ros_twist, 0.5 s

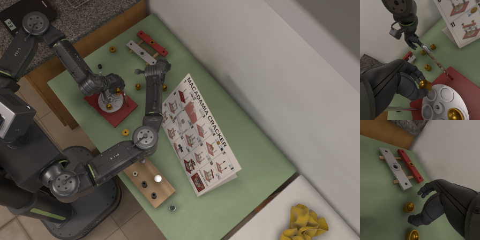R 668 -3 56, -1 0 -100, 87 49 0, 54, tips 13 6 104, 20 73 105, 5 73 105, -8 34 55, -18 33 50. L 465 40 90, 0 0 -100, -100 -1 0, 18, tips 12 -22 104, 20 -53 105, 5 -51 106, -8 -36 47, -18 -35 43. Base. Camera 186 -568 1550, 25 21 -94, 74 -67 4

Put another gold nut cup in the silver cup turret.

right_twist: {linear: {x: 0.000, y: -0.002, z: -0.001}, angular: {x: 0.00, y: 0.00, z: 0.00}}
right_gripper: {position: 0.054}
right_thumb: {thumb_x: 0.000, thumb_y: 0.000, thumb_z: 0.000}
right_index: {index_x: 0.000, index_y: 0.000, index_z: 0.000}
right_middle: {middle_x: 0.000, middle_y: 0.000, middle_z: 0.000}
right_ring: {ring_x: 0.000, ring_y: 0.000, ring_z: 0.000}
right_little: {little_x: 0.000, little_y: 0.000, little_z: 0.000}
left_twist: {linear: {x: -0.053, y: -0.042, z: -0.052}, angular: {x: -0.01, y: 0.00, z: 0.28}}
left_gripper: {position: 0.003}
left_thumb: {thumb_x: 0.000, thumb_y: 0.000, thumb_z: 0.000}
left_index: {index_x: 0.000, index_y: 0.000, index_z: 0.000}
left_middle: {middle_x: 0.000, middle_y: 0.000, middle_z: 0.000}
left_ring: {ring_x: 0.000, ring_y: 0.000, ring_z: 0.000}
left_little: {little_x: 0.000, little_y: 0.000, little_z: 0.000}
cmd_vel: {linear: {x: 0.000, y: 0.000}, angular: {z: 0.000}}
